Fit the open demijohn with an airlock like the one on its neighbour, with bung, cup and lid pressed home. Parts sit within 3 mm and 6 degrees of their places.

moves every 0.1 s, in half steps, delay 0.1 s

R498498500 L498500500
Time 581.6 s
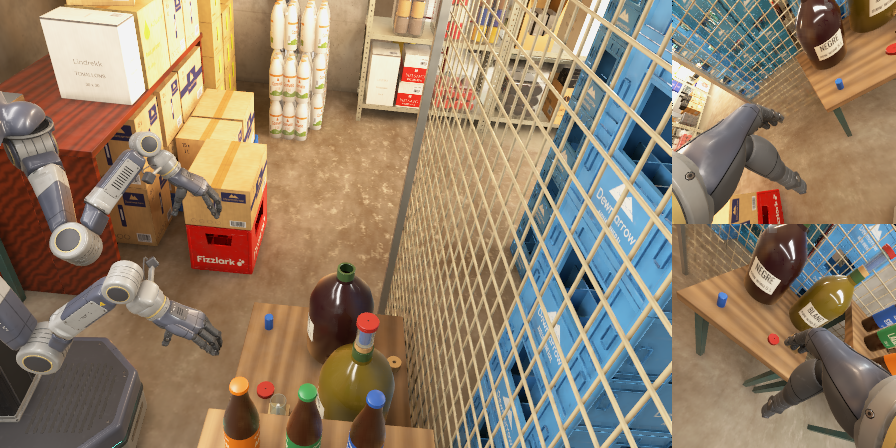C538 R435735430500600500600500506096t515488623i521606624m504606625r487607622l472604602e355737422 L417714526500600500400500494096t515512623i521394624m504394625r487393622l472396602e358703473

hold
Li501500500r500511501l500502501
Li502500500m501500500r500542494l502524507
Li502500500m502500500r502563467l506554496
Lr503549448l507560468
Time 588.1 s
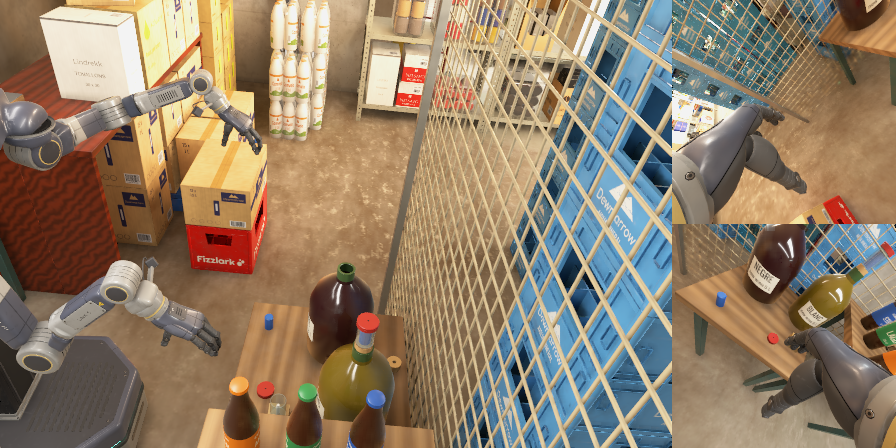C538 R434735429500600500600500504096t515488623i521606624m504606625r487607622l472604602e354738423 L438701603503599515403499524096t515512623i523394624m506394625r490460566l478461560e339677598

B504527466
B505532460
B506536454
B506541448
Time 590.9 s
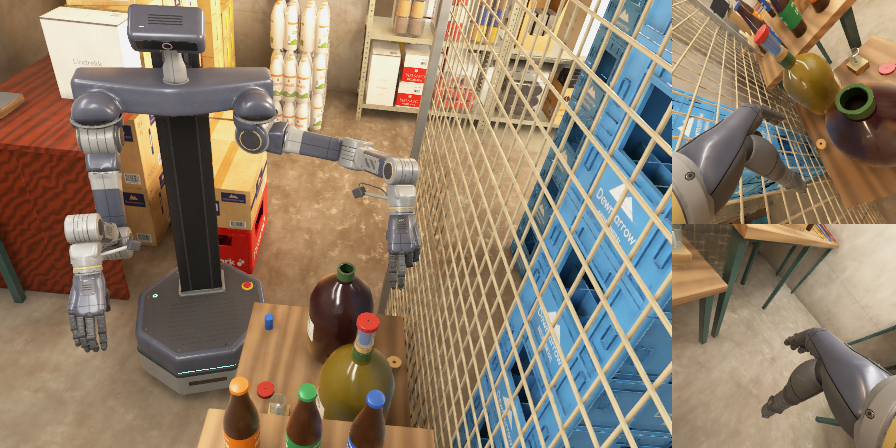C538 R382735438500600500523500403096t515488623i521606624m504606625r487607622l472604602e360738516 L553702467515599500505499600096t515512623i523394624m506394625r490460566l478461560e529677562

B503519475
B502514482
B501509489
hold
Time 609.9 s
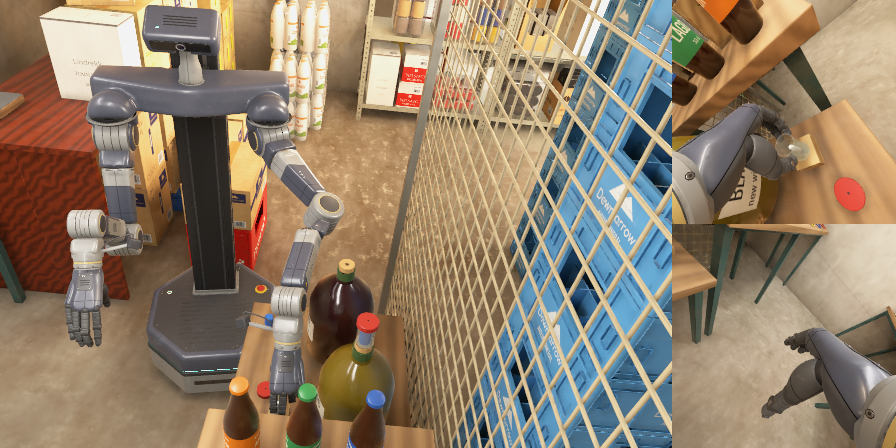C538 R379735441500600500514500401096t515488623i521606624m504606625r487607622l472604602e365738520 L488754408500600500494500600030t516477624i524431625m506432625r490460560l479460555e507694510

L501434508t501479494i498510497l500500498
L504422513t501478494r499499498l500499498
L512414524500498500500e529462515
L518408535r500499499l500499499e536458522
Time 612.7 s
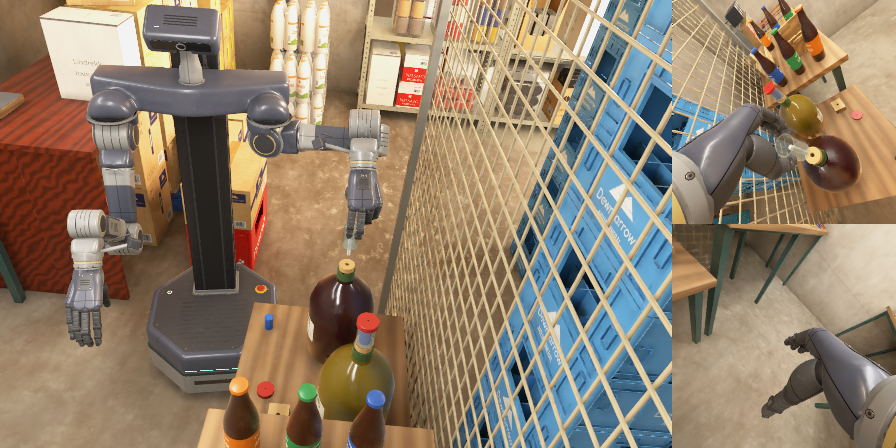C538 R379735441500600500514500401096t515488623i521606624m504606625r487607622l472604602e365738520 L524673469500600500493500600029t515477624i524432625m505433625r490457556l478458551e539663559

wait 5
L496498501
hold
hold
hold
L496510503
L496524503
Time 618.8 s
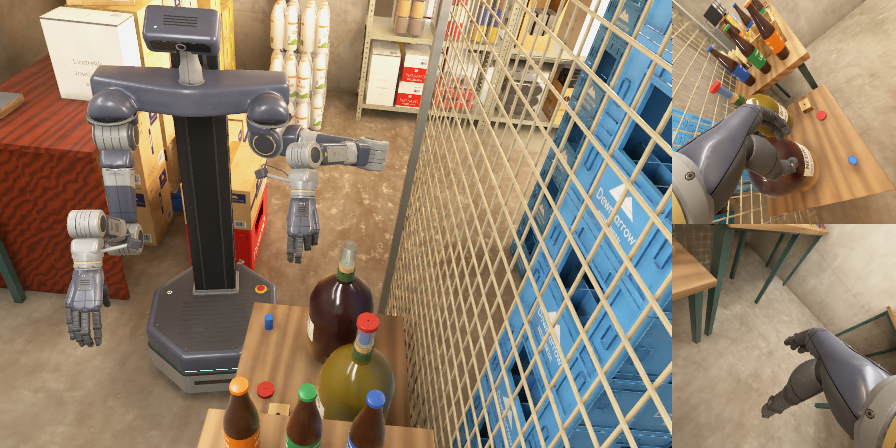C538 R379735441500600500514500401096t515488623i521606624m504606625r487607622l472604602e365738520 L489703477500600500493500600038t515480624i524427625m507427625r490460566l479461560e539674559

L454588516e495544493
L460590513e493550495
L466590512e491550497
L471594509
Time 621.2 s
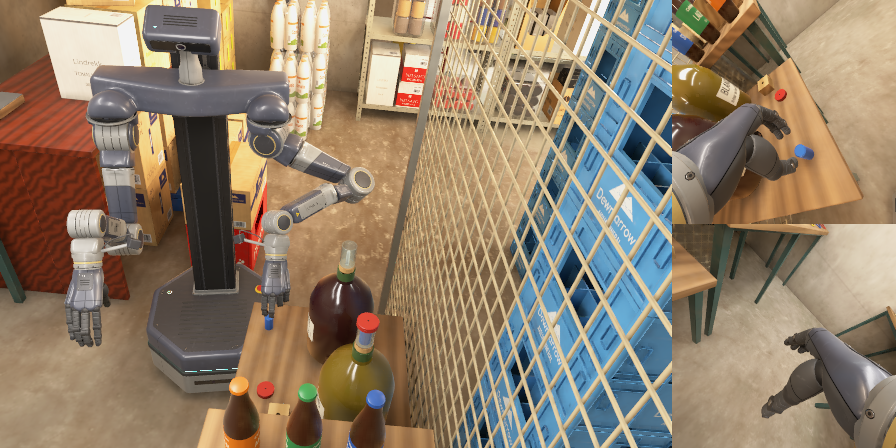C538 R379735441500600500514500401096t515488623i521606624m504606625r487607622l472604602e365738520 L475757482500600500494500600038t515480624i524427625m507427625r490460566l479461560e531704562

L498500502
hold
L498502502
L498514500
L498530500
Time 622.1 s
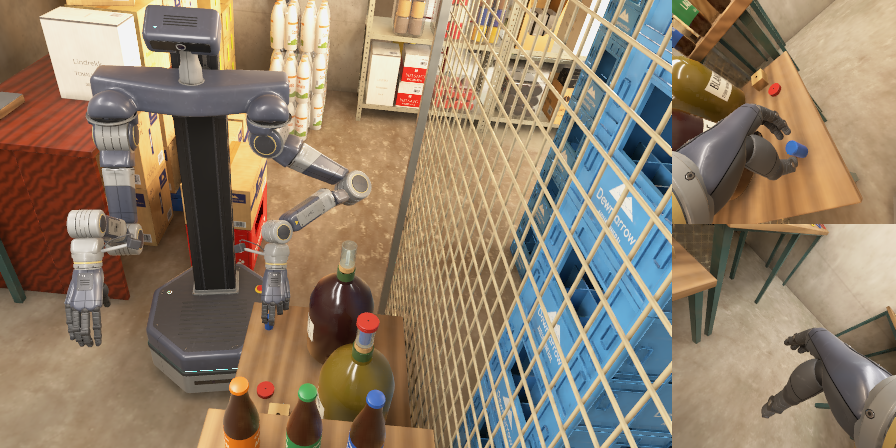C538 R379735441500600500514500401096t515488623i521606624m504606625r487607622l472604602e365738520 L474766482500600500494500600034t515478624i524429625m507429625r490460566l479461560e529707564

L498512502t500496500i500505500m500505500
Lt500496500i500505500m500505500
Lt500496500i500505500m500506500
Lt500496500i500505500m500506500
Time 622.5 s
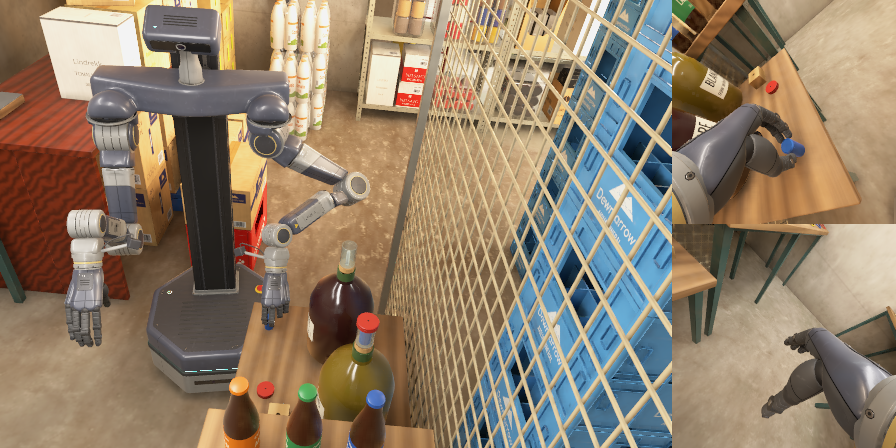C538 R379735441500600500514500401096t515488623i521606624m504606625r487607622l472604602e365738520 L474768482500600500494500600022t515473624i524435625m507436626r490460566l479461560e528709564

Lt500500499i500505500m500506500
Lt500496499i499501500m500502499
Lt501489498i499502499m499503498r500499498l500500498
Lt502483496i499504498m499504497r500500497l501500497
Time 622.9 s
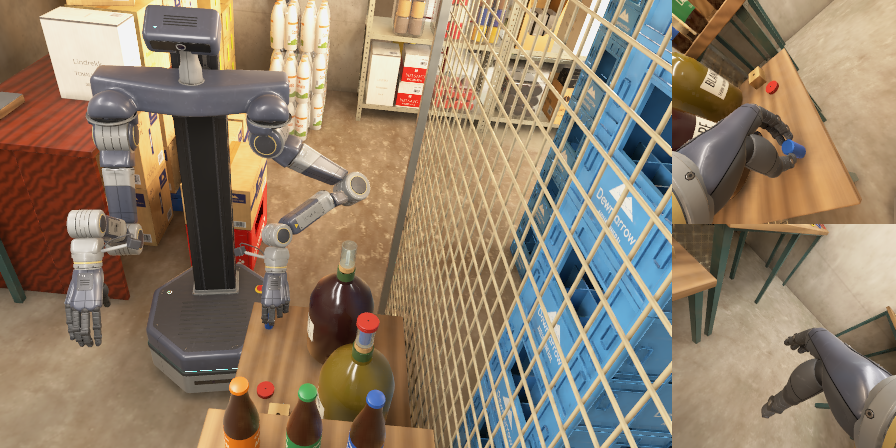C538 R379735441500600500514500401096t515488623i521606624m504606625r487607622l472604602e365738520 L474768482500600500494500600020t515473624i524438626m507439626r490460566l479461560e528709564

Lt501485496i499506498m500506497r500500497
Lt501486496i499509497m500508497r500500497l501499497
L500496500r500500497
L500480500r500500497l500500498
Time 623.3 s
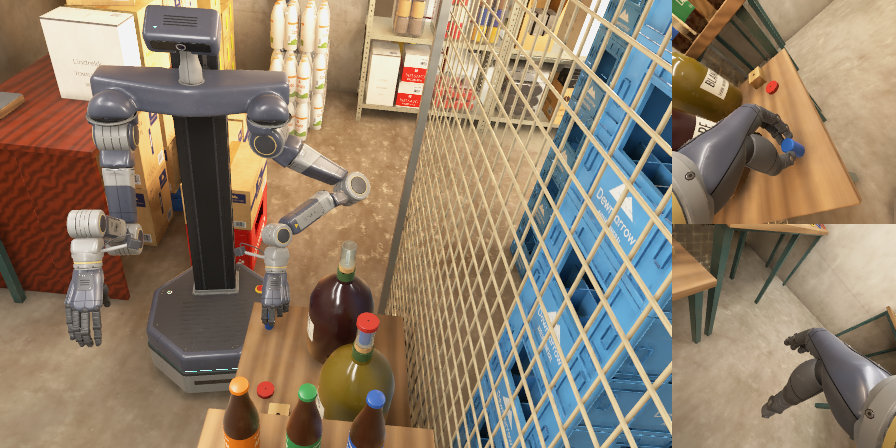C538 R379735441500600500514500401096t515488623i521606624m504606625r487607622l472604602e365738520 L474768482500600500494500600017t515470624i524437625m506439625r490460562l479460556e528709564

L500458502i498508498r500500497l500500498e512476490
L500434502
L502414500r500499497l500499498
L506402499
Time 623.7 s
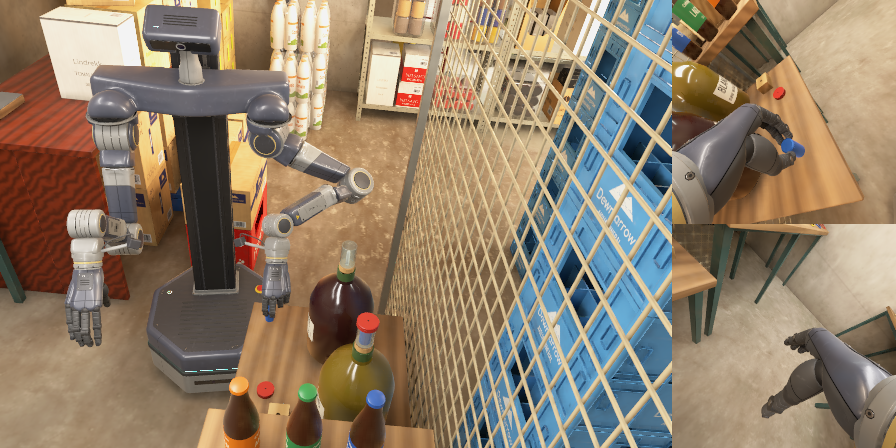C538 R379735441500600500514500401096t515488623i521606624m504606625r487607622l472604602e365738520 L475757482500600500494500600017t515470624i524438626m506439625r490460559l479460553e531704563

L510398498e523444482
L516396497t500486496m500507497r499499499l500499499e524436484
L518396497e518440487
L521398494e515442491
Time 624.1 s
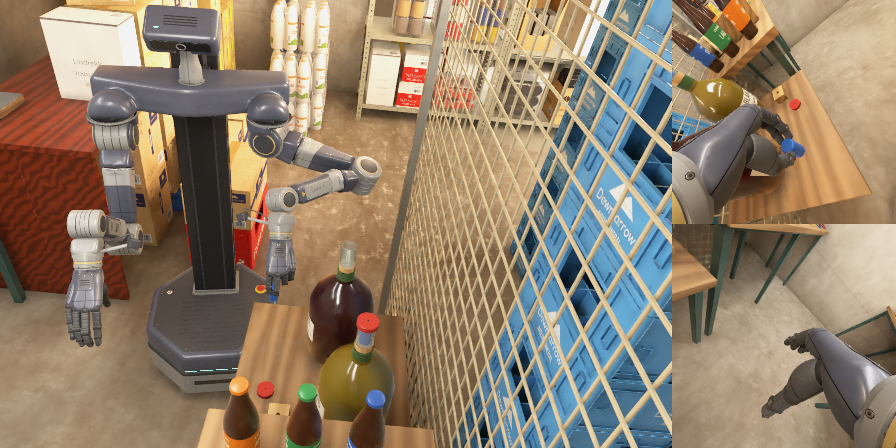C538 R379735441500600500514500401096t515488623i521606624m504606625r487607622l472604602e365738520 L478734481500600500493500600017t515470624i524438626m506439625r490459557l478459552e535693560

L525398494r500498499l500500499e514440498
L529400493e510442500
L533402492e509446505
L539402491e505450503
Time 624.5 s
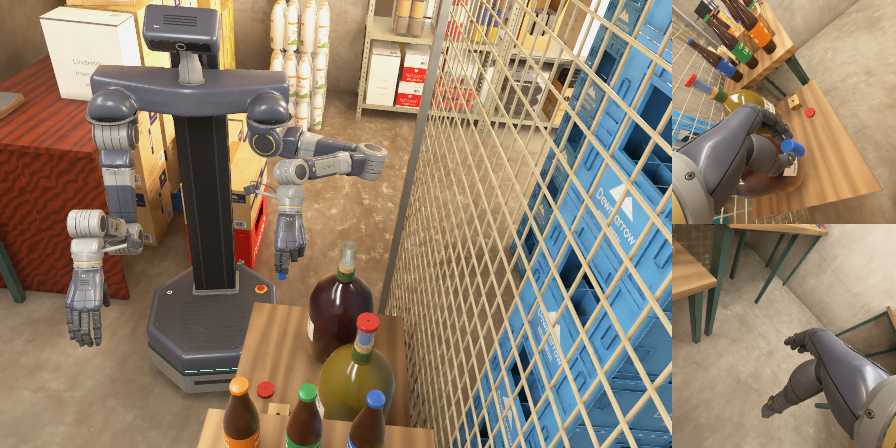C538 R379735441500600500514500401096t515488623i521606624m504606625r487607622l472604602e365737520 L484712479500600500494500600017t515470624i524438626m506439625r490457556l478458551e538680559

L541404491e505456505
Re501502494 L545408488e501460504
L551410487e501460504
L558412486
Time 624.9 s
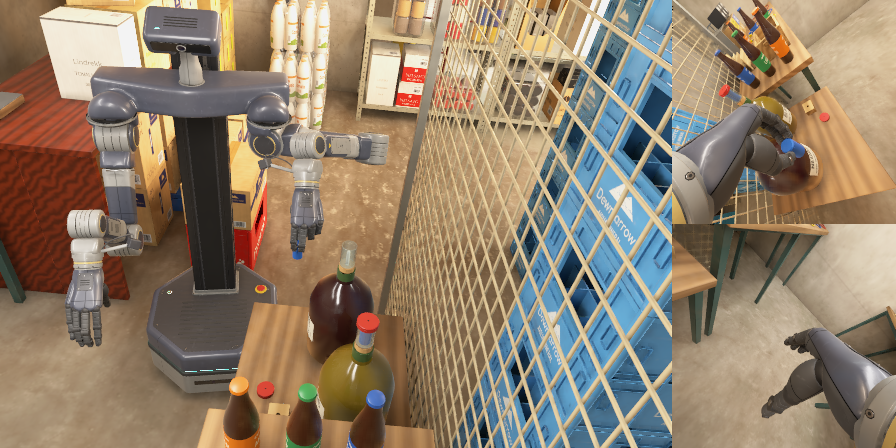C538 R379735441500600500514500401096t515488623i521606624m504606625r487607622l472604602e365738519 L494691477500600500494500600017t515470624i524438626m506439625r490457556l478458551e539669560

L562418485500500500500
L568426482
L572432481e497472494
L574448481e497478494
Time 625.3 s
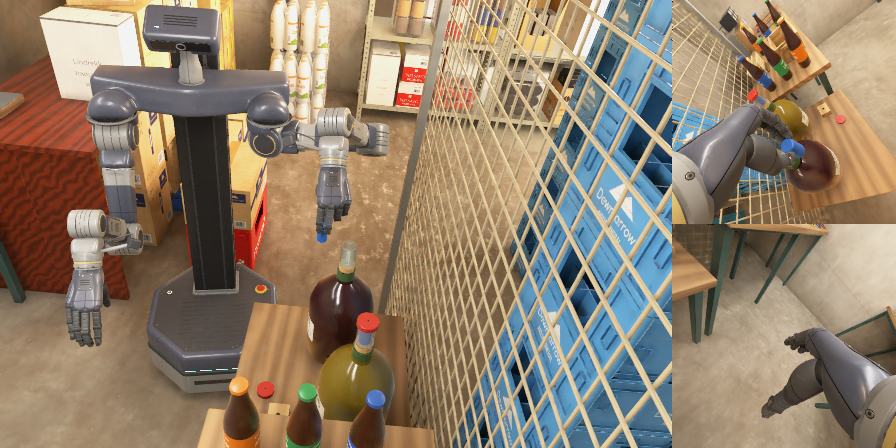C538 R379735441500600500514500401096t515488623i521606624m504606625r487607622l472604602e365738520 L509674473500600500494500600017t515470624i524438626m506439625r490457556l478458551e538662560

L570466484e497486494
L551492487
L531510493
L514510498
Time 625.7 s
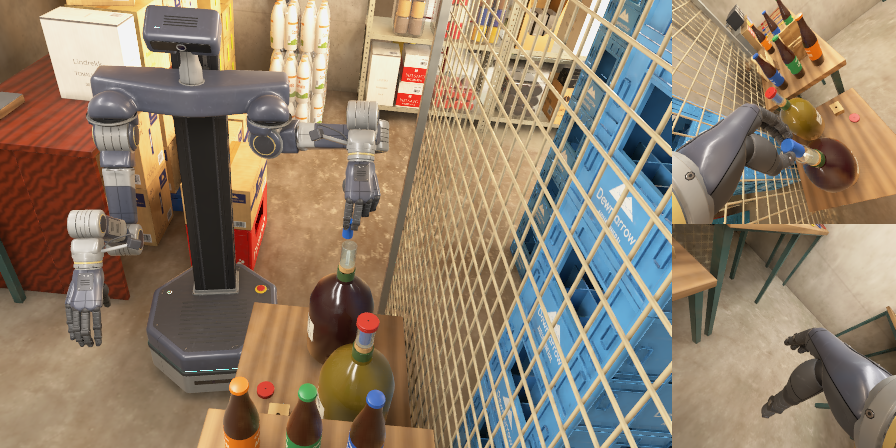C538 R379735441500600500514500401096t515488623i521606624m504606625r487607622l472604602e365738520 L522669469500600500494500600017t515470624i524438626m506439625r490457556l478458551e538659559

hold
hold
hold
hold
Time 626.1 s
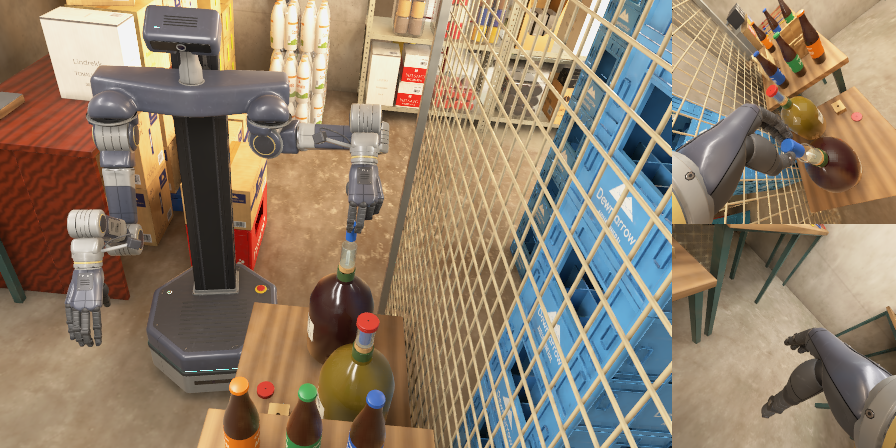C538 R379735441500600500514500401096t515488623i521606624m504606625r487607622l472604602e365738520 L524670469500600500494500600017t515470624i524438626m506439625r490457556l478458551e538660559

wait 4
L496498503
hold
L496498503
hold
hold
L498510502498500502500
L501522504495500505500
L501524504
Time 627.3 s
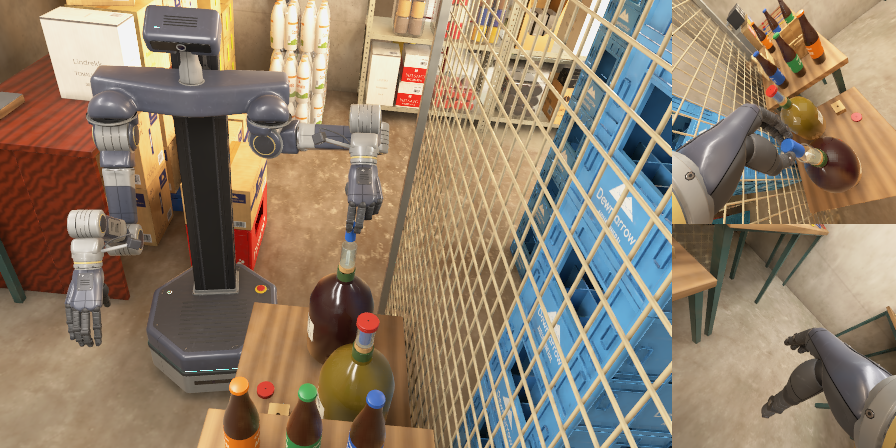C538 R379735441500600500514500401096t515488623i521606624m504606625r487607622l472604602e365738520 L523671469499600499494500600017t515470624i524438626m506439625r490457556l478458551e538661559

L501520504
L498516502
L496516501
L496518501
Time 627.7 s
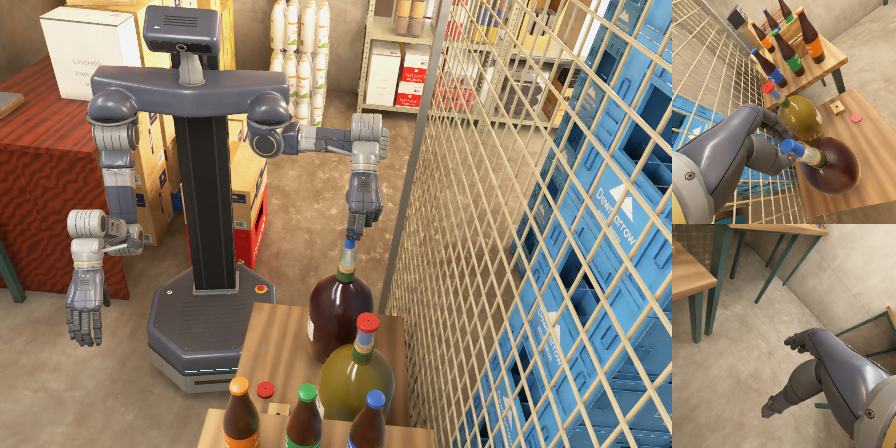C538 R379735441500600500514500401096t515488623i521606624m504606625r487607622l472604602e365738520 L524676469498600498494502600017t515470624i524438626m506439625r490457556l478458551e539666561

L498522502
L498524502e501514506
L498524502t501489497i499507498m500505498e501510506
L496514503t500496499i500502499m500502499
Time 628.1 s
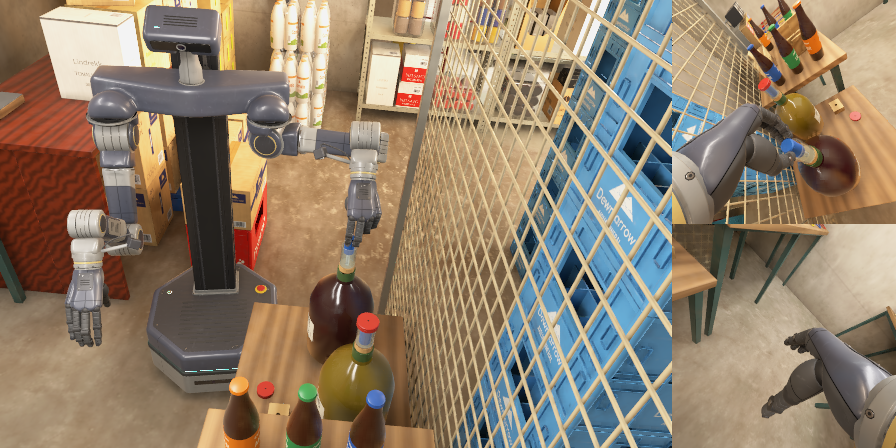C538 R379735441500600500514500401096t515488623i521606624m504606625r487607622l472604602e365738520 L524681469498600498494502600017t515470624i524438626m506439625r490457556l478458551e539669562

Lt500501500i500499500m500499500
Lt500502500i500497500m500498500
Lt500503500i500496500m500497500
Lt500504500i500496500m500496500
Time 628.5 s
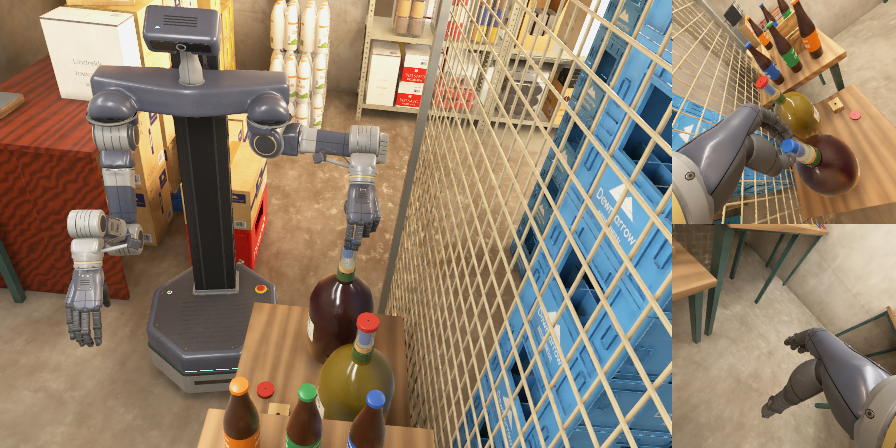C538 R379735441500600500514500401096t515488623i521606624m504606625r487607622l472604602e365738520 L523683469498600498494502600021t515473624i524436626m507437625r490457556l478458551e539670563

Lt500503500i500496500m500494500r500502504l501501504
Lt500501500i499498500l500501503
Lm500498500r500502507l501502506
Lr500500504l500501503
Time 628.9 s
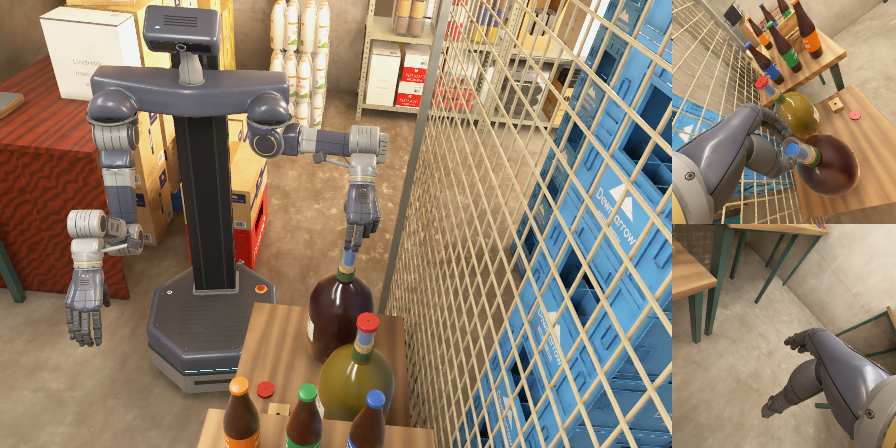C538 R379735441500600500514500401096t515488623i521606624m504606625r487607622l472604602e365738520 L523683469498600498494502600029t514476624i524431626m507431625r490458559l478459553e539670563

L498496502r500500504l500500503
L498486502l500500502
L498476502r500500502
L498474500l501500501
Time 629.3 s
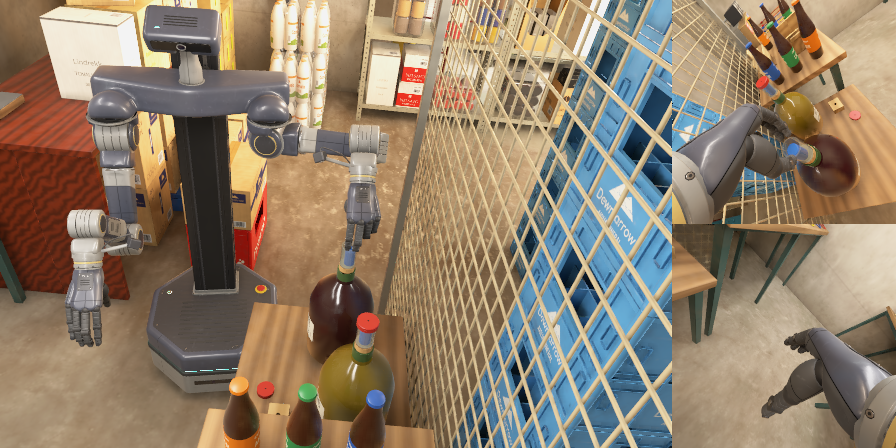C538 R379735441500600500514500401096t515488623i521606624m504606625r487607622l472604602e365738520 L524682469498600498494502600029t514476624i523431625m507431625r490459564l478460558e539670563

L498476500r500501501l501500501
L498484502r500501501
hold
hold
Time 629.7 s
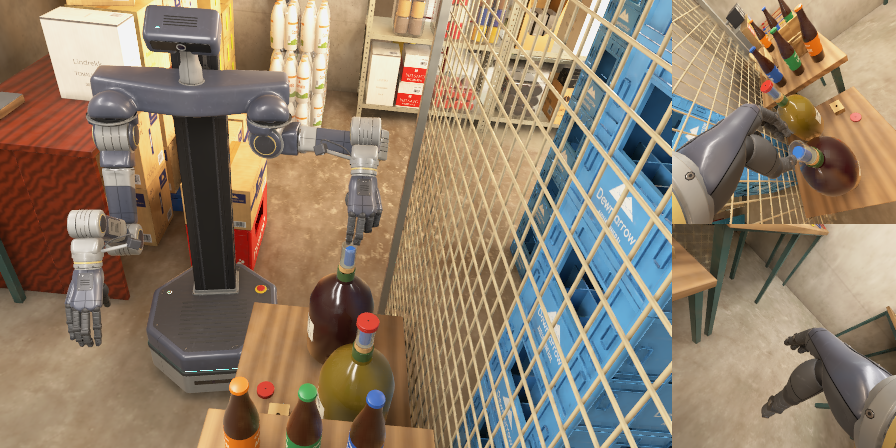C538 R379735441500600500514500401096t515488623i521606624m504606625r487607622l472604602e365738520 L524677469498600498494502600029t514476624i523431625m507431625r490460566l479461559e539667561

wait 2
Lt505498500i501496500m500499500
Lt529484497i502477500m500488503r500501505l500500501
Lt547465485i503453492m500458502r498491535l500501514
Lt545448468i502440478m499431487r493449554l492480540
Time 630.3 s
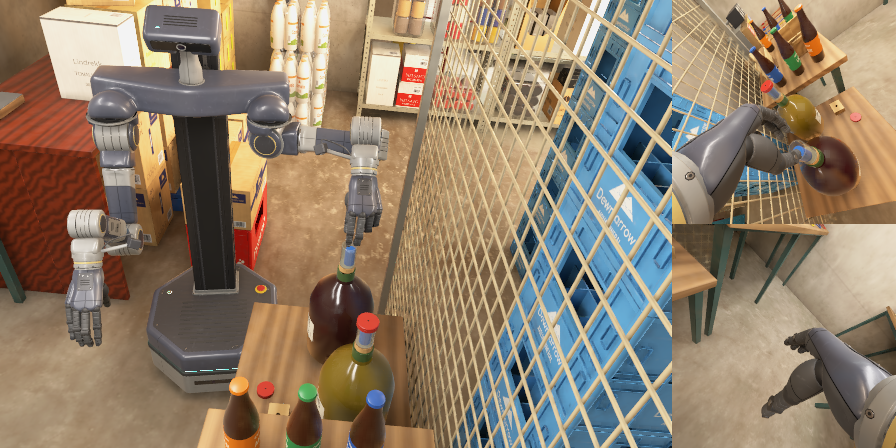C538 R379735441500600500514500401096t515488623i521606624m504606625r487607622l472604602e365738520 L524677469498600498494502600033t534467624i525416626m507423628r490461570l479461560e539667561

Lt518442458i501455476m498436476r493405530l481438537
Lt492452463i500475481m498462477r495413498l480419508
Lt487474480i500489490m499485487l486443487
Lt492493496i499499499m499497497l497480487
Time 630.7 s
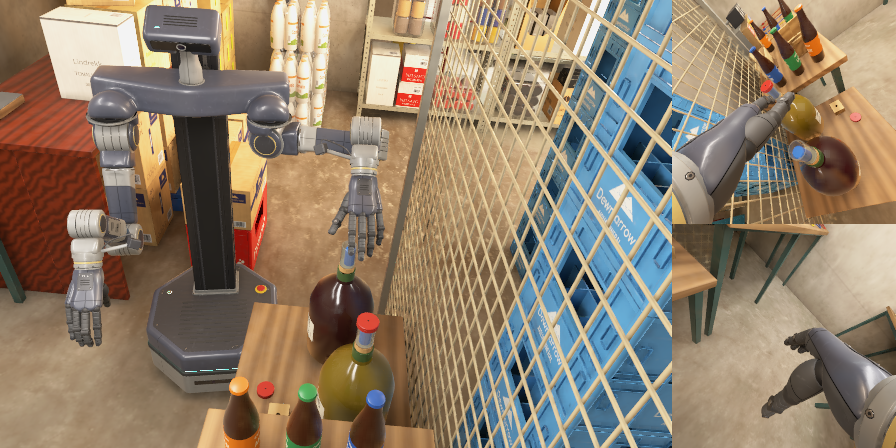C538 R379735441500600500514500401096t515488623i521606624m504606625r487607622l472604602e365738520 L524677469498600498494502600030t563401576i527360601m505351606r483368609l459390597e539667561

Lt499508507i493522518m499522515r501506504l499498498
Lt495522513i490555529m499570519r502545517l502516510
Lt484535511i493580521m501598486r505586496l512559509
Lt471543501i498570506m502577457r506582458l519575479
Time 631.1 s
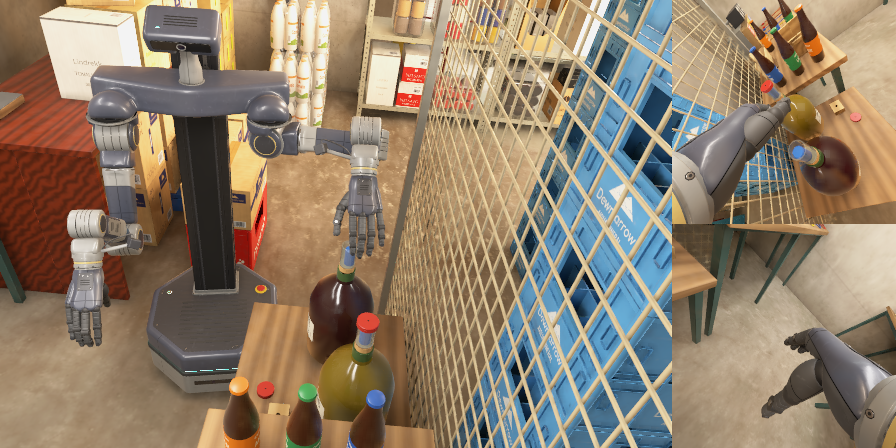C538 R379735441500600500514500401096t515488623i521606624m504606625r487607622l472604602e365738520 L524677469498600498494502600000t555412586i518397624m504401625r484394619l460394598e539667561

Lt472535494i501539497m502534457r505546451l515554459
Lt481522494i501514497m501507480r502511471l509518464
Lt490510498i500503499m501502493
Lt495502497i500503499m500500495r500500494l501500495
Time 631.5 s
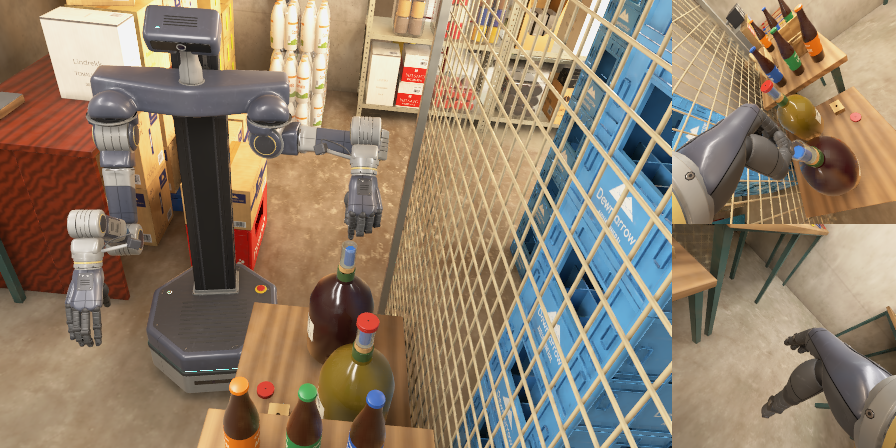C538 R379735441500600500514500401096t515488623i521606624m504606625r487607622l472604602e365738520 L524677469498600498494502600000t525454584i517449625m506457579r490460571l477462562e539667561

L498500502498500500500t497501498
L501500504492500501500
L503502506484502503500t499501498
L505506507478502504500t500500498
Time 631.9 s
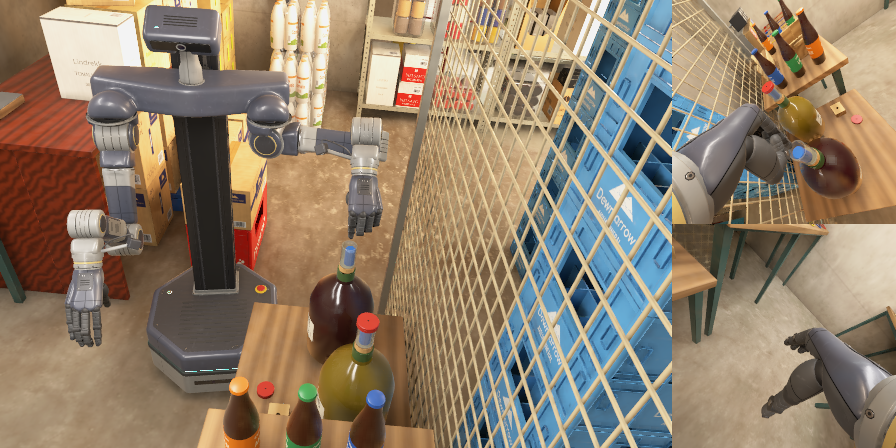C538 R379735441500600500514500401096t515488623i521606624m504606625r487607622l472604602e365738520 L524678469497600494494506600000t521456582i517453624m506456574r490460566l478461559e539669563

L507508507474500504500e498550535
L507506507472500505500e494552538
L507508507474502502500
L505512507478502502500
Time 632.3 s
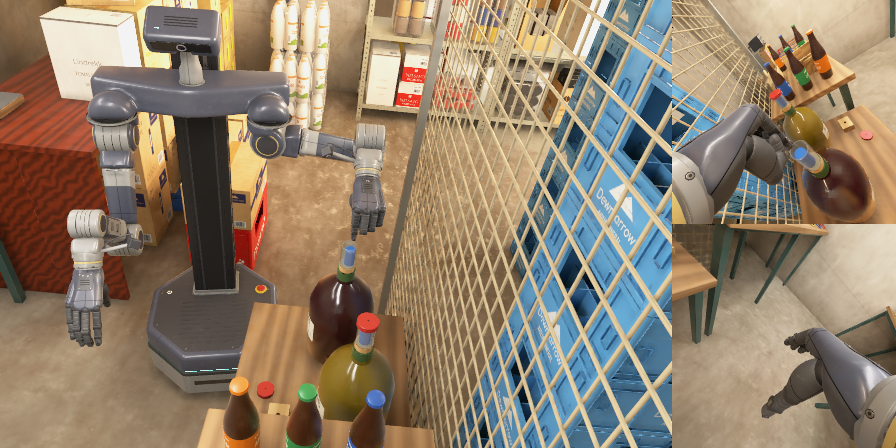C538 R379735441500600500514500401096t515488623i521606624m504606625r487607622l472604602e365738519 L526679470494596475494525597000t521456580i517453624m506456574r490460566l478461559e539679570

L503518506486500502500
L498524502
L498526500
L496522501
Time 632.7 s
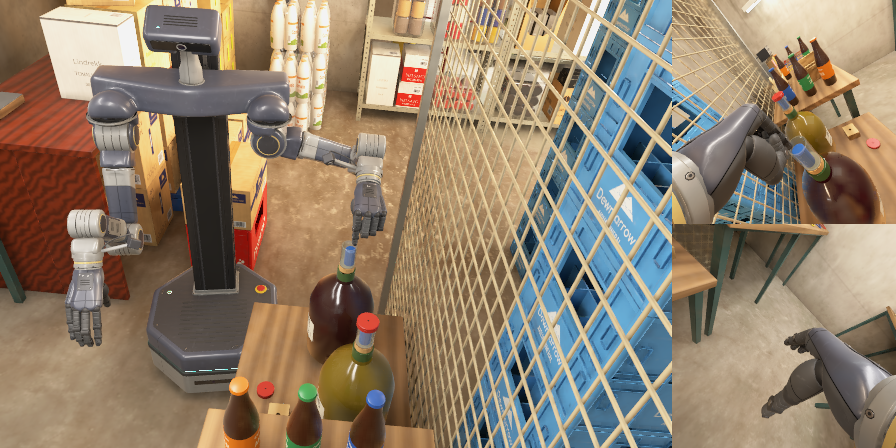C538 R379735441500600500514500401096t515488623i521606624m504606625r487607622l472604602e365738520 L527684470493594467494533594000t521456580i517453624m506456574r490460566l478461559e536689575

L494512503
L490504502
L490500500
hold
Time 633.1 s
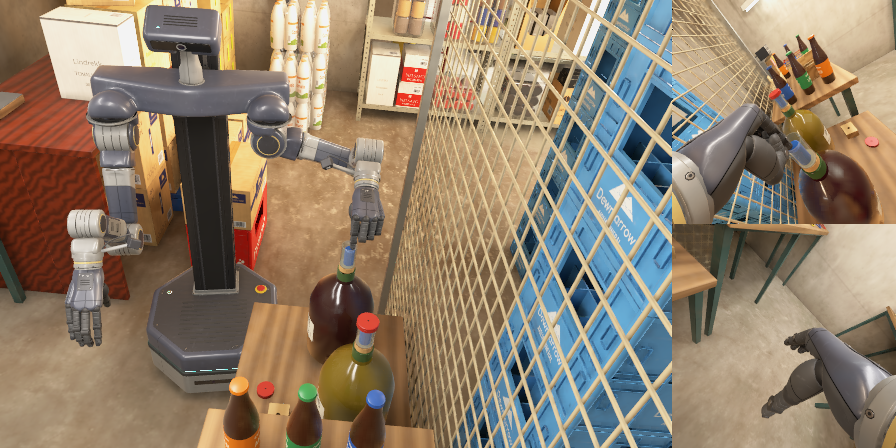C538 R379735441500600500514500401096t515488623i521606624m504606625r487607622l472604602e365738520 L526687470493594467494533594000t521456580i517453624m506456574r490460566l478461559e535692575

L496492501i500498501
L496482503
L498470502i500499500e508476497
L498462502
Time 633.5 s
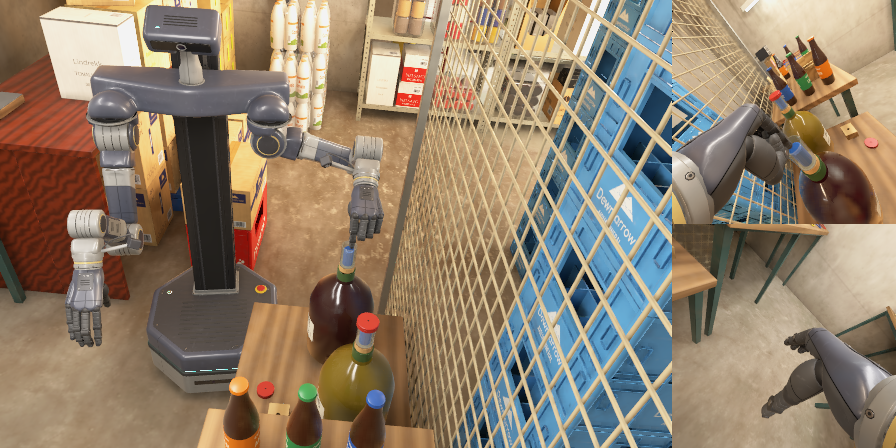C538 R379735441500600500514500401096t515488623i521606624m504606625r487607622l472604602e365738520 L525684470492594467494533594000t521456580i517452625m506456574r490460566l478461559e536691575

L498464502
L498470502
L498480502
hold
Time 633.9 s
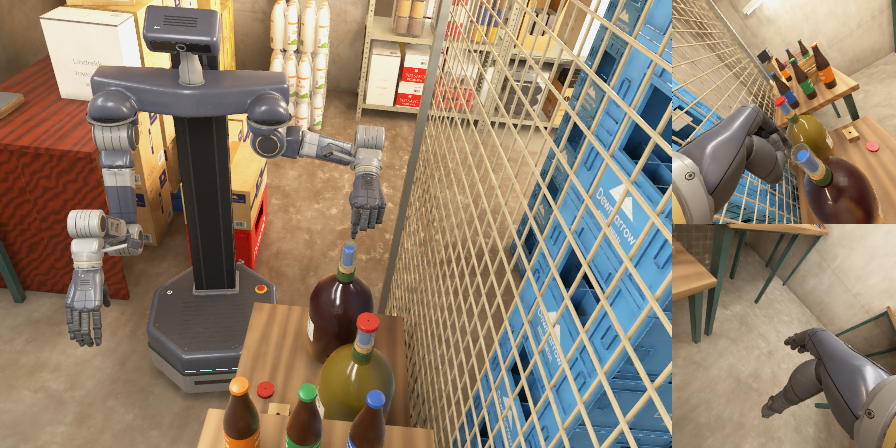C538 R379735441500600500514500401096t515488623i521606624m504606625r487607622l472604602e365738520 L525677470493594467494533594000t521456580i517452624m506456574r490460566l478461559e537685573

hold
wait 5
Lt500500502i499497501m500500501
Lt499502517i499483504m500499511
Lt497519538i500463504m499489532
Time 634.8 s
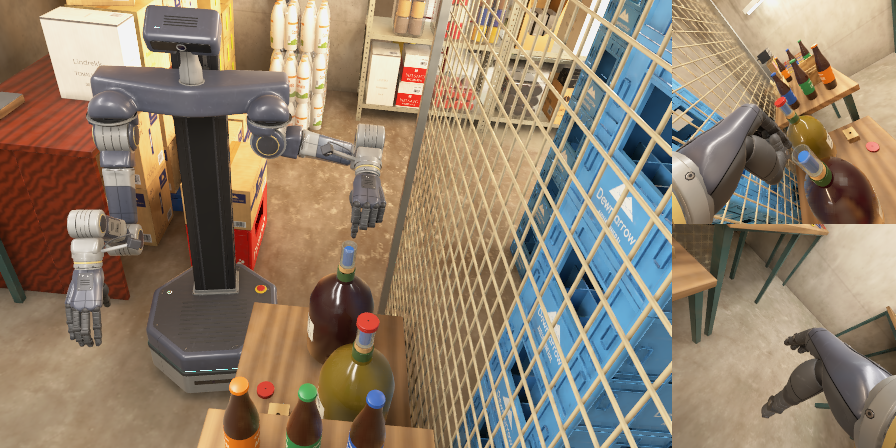C538 R379735441500600500514500401096t515488623i521606624m504606625r487607622l472604602e365738520 L525677470493594467494533594000t521456582i517450625m506456575r490460566l478461559e538685573

Lt495546540i504453500m499461546
Lt496551523i505463496m501441536l501500500
Li506479496m502454517
Lt499516497i504490497m501474501
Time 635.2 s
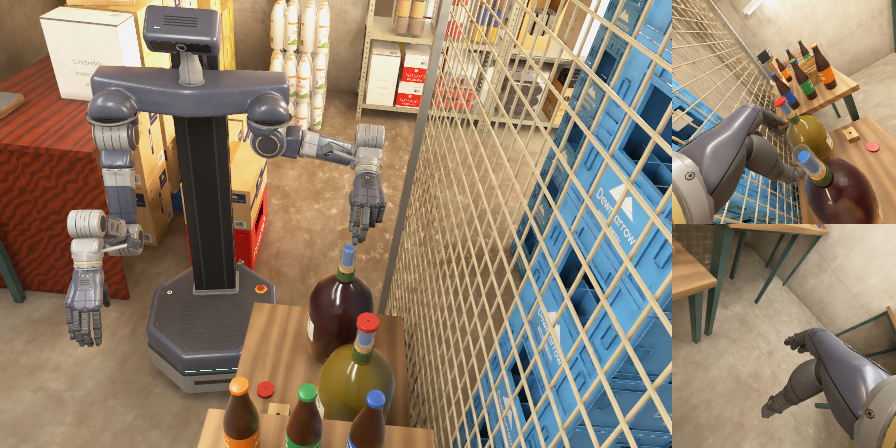C538 R379735441500600500514500401096t515488623i521606624m504606625r487607622l472604602e365738520 L525677470493594467494533594082t516502625i520402626m505409626r490460566l478461559e538685573

Lm500491499
hold
Lt500499501i500501501m500501500
L487496498500496500500t500485502i500513501m500510500
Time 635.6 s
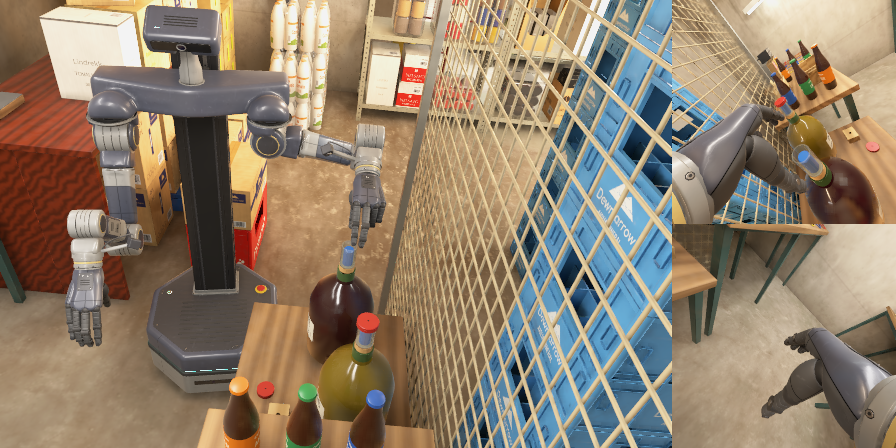C538 R379735441500600500514500401096t515488623i521606624m504606625r487607622l472604602e365738520 L525677470493594467494533594096t515512623i524394624m506394625r490460566l479461559e538685573

L472492493502490500500t500483501i500515501m500512500
L455494483504484499500t500487500i500511500m500512500
L441500476506478499500t500491500i500510500m500512500e506452464
L434512469508472499500t500494500i500505500m500510500e506446452
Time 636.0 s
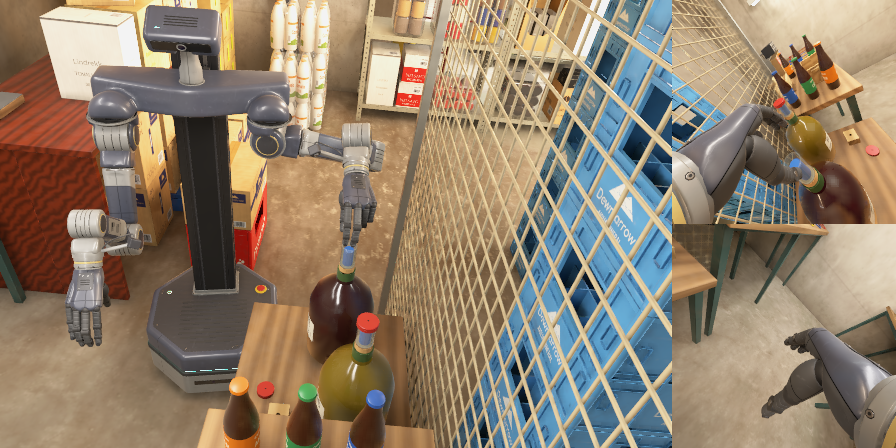C538 R379735441500600500514500401096t515488623i521606624m504606625r487607622l472604602e365738520 L519677467496595468485531594071t515495624i523409625m506408625r490460566l479461559e538681570

L433528463508468499500i500504500m500505500e501450433
L438546458508466501500t500497500i501500500m501500500
L444558455509466503500t500493500i500503500m500502500r500500499l500499499
L450570456509468503500t500498500i500501500m500502500r500499500l500499500
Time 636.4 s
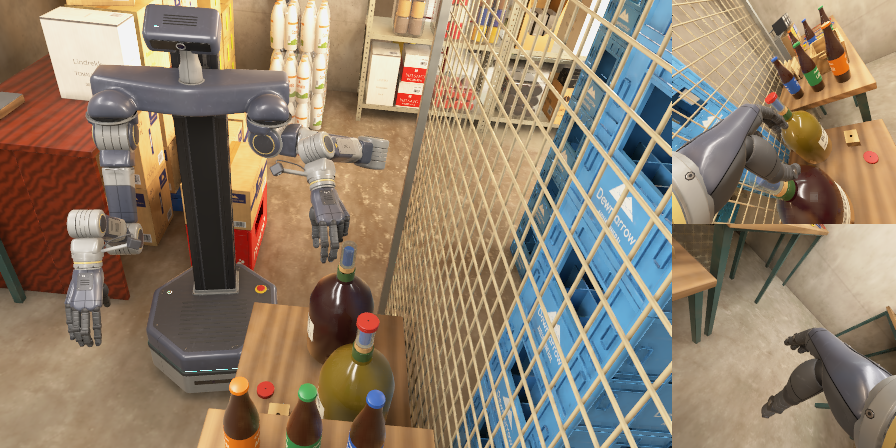C538 R379735441500600500514500401096t515488623i521606624m504606625r487607622l472604602e365737520 L505685458503597475463525590059t515489624i524415626m506415625r490460566l479461559e539671557

L454574457506468501500t500494500i500504500m500505500r500500499l500500499e474498407
Re501500496 L456578459507468503500t500504500i500501500m500501500r500500501l501500501e467506412
L461582460507470503500m500499500e461516415
L465584463507470503500i500499500
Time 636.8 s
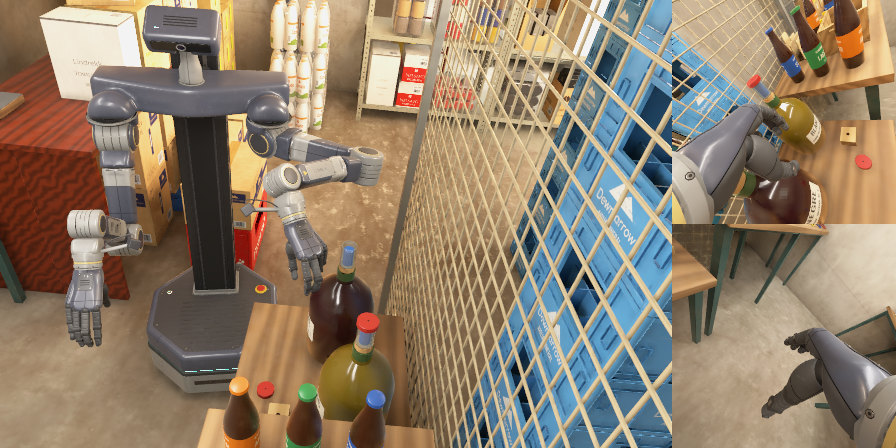C538 R379735441500600500514500401096t515488623i521606624m504606625r487607622l472604602e365738520 L496702449506598482442519579054t515487625i524418626m506418625r490460566l479461559e533671537

L468586465507470503500
L468588465507470505500
L468588467505470505500e447538440
L470588469505470503500e444536445
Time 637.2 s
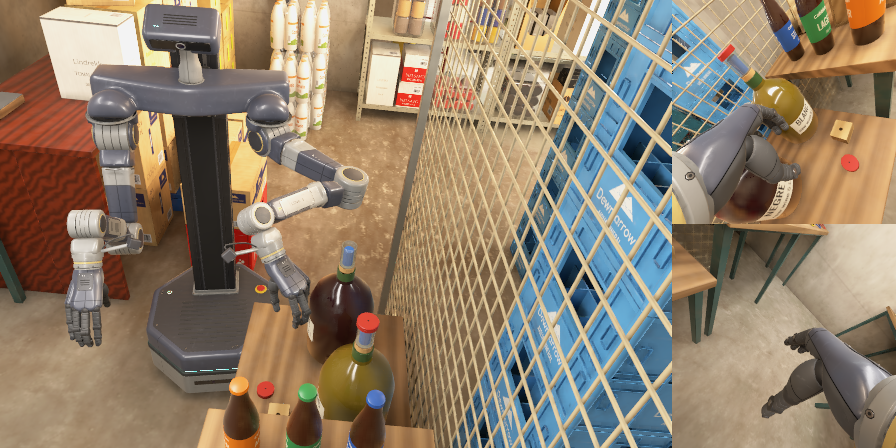C538 R379735441500600500514500401096t515488623i521606624m504606625r487607622l472604602e365737520 L489722441507599488425513565058t515490624i524417626m506417625r490460567l479461560e523679521

L473586470505470503500e438538448
L473588472505470505500
L473590474505470507500
L476590476505470507500
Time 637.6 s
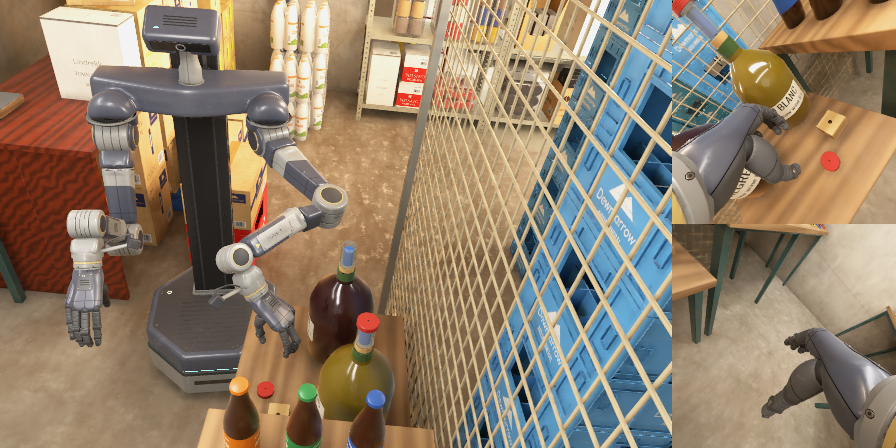C538 R379735441500600500514500401096t515488623i521606624m504606625r487607622l472604602e365738520 L482742434505600494411507546058t515490624i524417626m506417625r490460567l479461560e510687510

L480584481503470506500e432534471
L486570488501472506500e441524476
L491554493501478504500
L495538497501484504500
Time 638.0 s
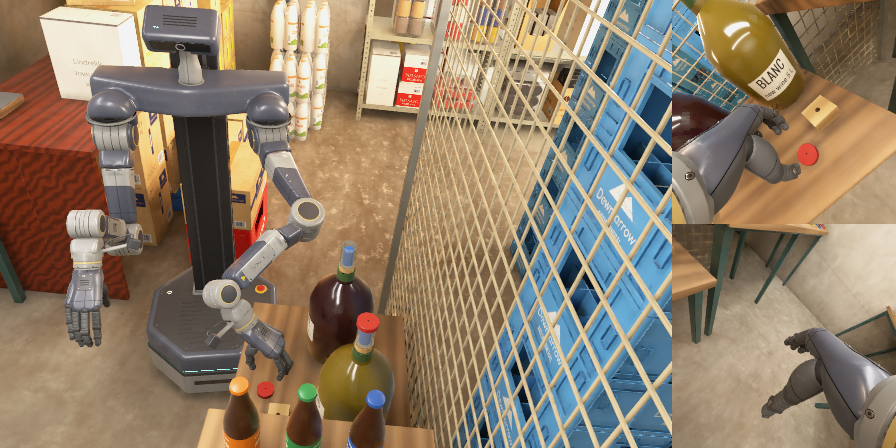C538 R379735441500600500514500401096t515488623i521606624m504606625r487607622l472604602e365738520 L478759430501600498403502525058t515490624i524417626m506417625r490460567l479461560e495695503

L498526498500488502500
L498516500500494502500
hold
L500500502
